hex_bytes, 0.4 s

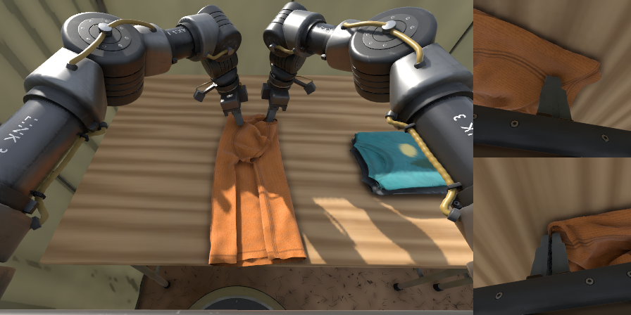R 109 490 549, -10 99 0, -1 0 -100, 3. L 10 483 524, 26 97 -1, 1 0 100, 0. Base. Head 0 52. Camera 1291, 0 79 62, 100 0 0

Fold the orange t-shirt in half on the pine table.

800800800800800800FFF80C80186F800800800FF6800800800800800
